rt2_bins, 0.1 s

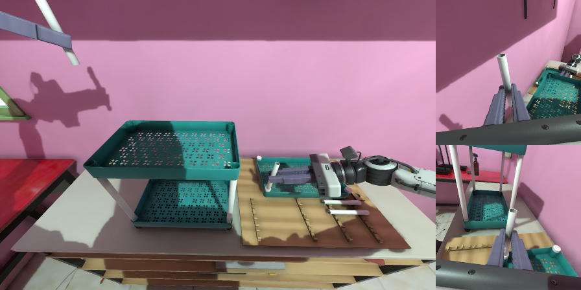R 466 -186 123, 25 87 -42, 96 -28 0, 13. L 521 318 496, 57 -71 -42, -78 -63 0, 13. Base. Head 0 40. Camera 154 1 519, 77 0 -64, 0 -100 0

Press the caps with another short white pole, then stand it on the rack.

0 128 128 126 127 127 128 255 128 128 128 128 128 128 255 128 128 128 128 128
